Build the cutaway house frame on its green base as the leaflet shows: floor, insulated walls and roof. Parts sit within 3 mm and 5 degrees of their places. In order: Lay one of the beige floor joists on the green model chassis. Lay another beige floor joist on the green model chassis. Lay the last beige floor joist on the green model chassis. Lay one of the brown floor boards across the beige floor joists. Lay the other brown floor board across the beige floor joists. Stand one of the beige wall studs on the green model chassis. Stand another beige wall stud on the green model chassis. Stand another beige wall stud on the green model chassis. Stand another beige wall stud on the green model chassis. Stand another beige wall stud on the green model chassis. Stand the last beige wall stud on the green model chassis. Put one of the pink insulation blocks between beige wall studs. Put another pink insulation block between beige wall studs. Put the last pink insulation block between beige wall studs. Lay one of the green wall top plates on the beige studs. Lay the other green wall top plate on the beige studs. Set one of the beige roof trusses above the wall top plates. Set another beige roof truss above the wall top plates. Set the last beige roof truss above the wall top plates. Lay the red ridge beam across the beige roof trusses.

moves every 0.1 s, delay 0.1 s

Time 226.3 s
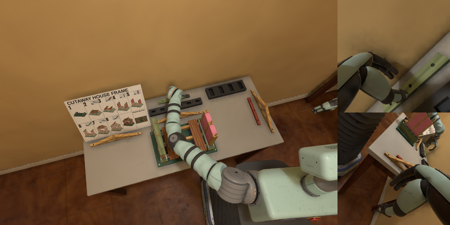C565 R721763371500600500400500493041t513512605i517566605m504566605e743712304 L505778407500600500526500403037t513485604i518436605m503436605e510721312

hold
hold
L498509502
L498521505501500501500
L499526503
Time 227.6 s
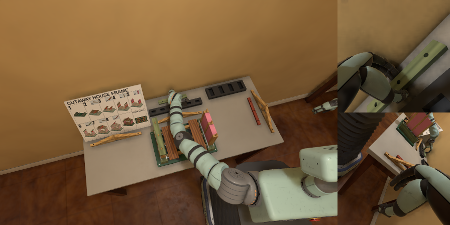C565 R721763371499600500400499493041t513512605i517566605m504566605e743712304 L504790409499600502526502404027t513481605i518441605m504442605e517725315

Li500505500m500507500
Lt501490499i500505500m500506500
Lt501485498i500506500
Lt502481496i499507499m500507499
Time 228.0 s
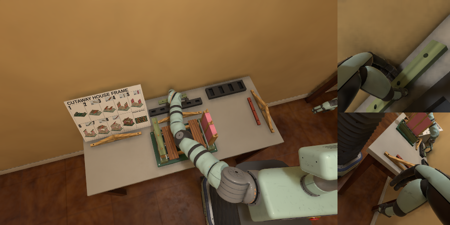C565 R721763371500600500400500493041t513512605i517566605m504566605e743712304 L504790409500600501526501403024t514481605i518444606m504445607e517725316

Lt502477494i499509498m500507499
Lt502477494i499510497m500508499
Lt501476493
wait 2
L504486498500503500500
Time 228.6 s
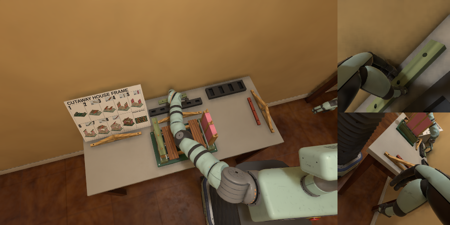C565 R721763371500600500400499493041t513512605i517566605m504566605e743712304 L504790409500600501526501403023t513478606i517443606m503443609e517725316

L510473496500507500500
L522466494501511500500
L533464491500515500500
L538462490500517499500e486488494
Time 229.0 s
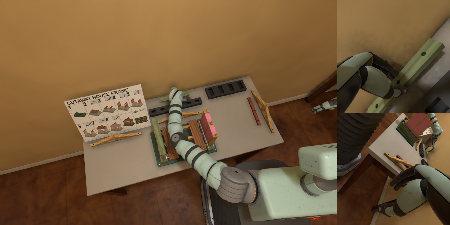C565 R720763371500600500400500493041t513512605i517566605m504566605e743711304 L511779408499600501513502401023t514477606i517442606m503443609e509722310

L539462490500517499500e489486497
L539463490500517499500
L540464491499517499500
L540464491499517500500
